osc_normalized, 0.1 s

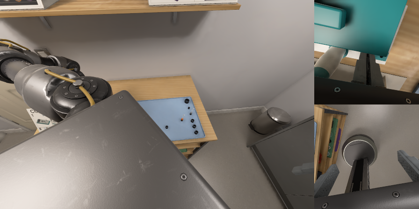R 408 -206 413, 0 0 -100, 0 -100 0, 110. L 46 729 121, 0 0 -100, 85 -52 0, 4. Base. Head 52 54. Camera 96 58 754, 37 46 -81, 78 -62 0

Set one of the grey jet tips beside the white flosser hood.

[0.000, 0.000, 0.000, 0.000, 0.000, 0.000, -1.00, 0.000, 0.000, 0.000, 0.000, 0.000, 0.000, 0.68, 0.000, 0.000, 0.000, 0.000, 0.000]
